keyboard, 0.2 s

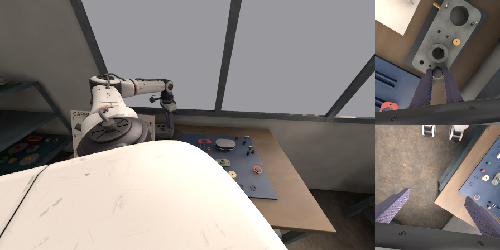R 347 162 45, 0 100 0, -34 0 94, 128. L -112 500 645, 0 100 0, -55 0 83, 23. Base. Head 70 38. Camera 585, 0 61 79, 100 0 0

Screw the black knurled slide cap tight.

L> e23 x23
